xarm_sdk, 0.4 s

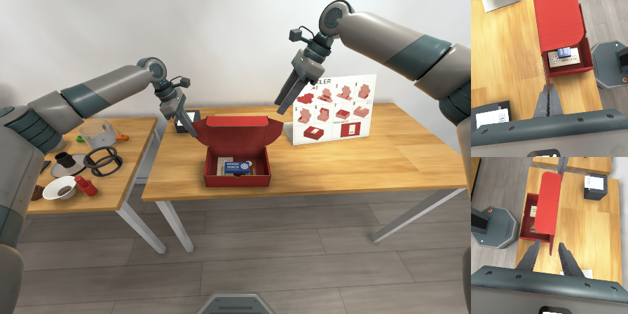R 695 -155 283, 1 38 -92, 100 0 1, 48. L 707 168 154, 0 -35 -94, -100 0 0, 2. Base. Head 0 46. Camera 137 0 611, 69 0 -72, 0 -100 0
right.set_servo_cartesian([695.4, -155.0, 283.0, 179.5, -22.5, 90.4])
right.set_gripper_position(320)
left.set_servo_cartesian([707.0, 167.8, 153.7, 179.9, -20.3, -89.9])
left.set_gripper_position(16)
base.move(0.0, 0.0, 0.0)
head.move(0.0, 46.1)

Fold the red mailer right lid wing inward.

right.set_servo_cartesian([704.3, -244.5, 241.7, 179.5, -21.2, 90.3])
right.set_gripper_position(267)
left.set_servo_cartesian([706.9, 167.2, 153.6, 179.8, -20.4, -89.9])
left.set_gripper_position(21)
base.move(-0.1, 0.0, 0.0)
head.move(-0.1, 46.0)
